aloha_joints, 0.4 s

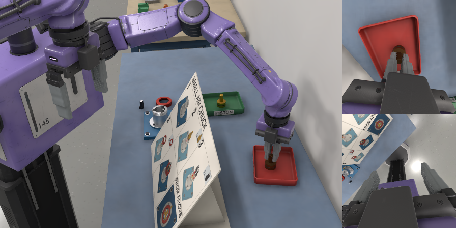R joints 153 37 72 107 101 122 -156, 342 -107 422, 0 0 -100, 0 -100 0, 94. L joints 108 39 44 71 -42 -75 -47, 599 329 51, 0 -1 -100, -100 -3 0, 13. Torso joints 775. Base. Camera 854 -570 835, -46 68 -57, 85 52 -5
[1.889, 0.679, 0.769, 1.247, -0.729, -1.313, -0.824, 0.14, 2.668, 0.645, 1.259, 1.862, 1.756, 2.132, -2.730, 1.00, 0.775, 0.000, 0.000, 0.000]

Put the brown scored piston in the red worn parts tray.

[1.888, 0.679, 0.768, 1.248, -0.731, -1.309, -0.825, 0.39, 2.669, 0.645, 1.259, 1.862, 1.756, 2.133, -2.730, 1.00, 0.775, 0.000, 0.000, 0.000]
